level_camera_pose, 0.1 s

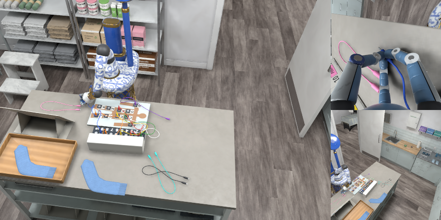R -636 1783 1599, -63 70 33, 63 71 -32, 3, tips 0 -9 144, 10 -1 144, -10 -1 144. Base. Camera 1796, 1 76 65, 100 -1 0
R341946650437570533563571468003t500500500i500500500m500500500 B500500500

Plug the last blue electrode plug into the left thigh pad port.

R341943650438571533563570467017t500520487i473491480m526492481
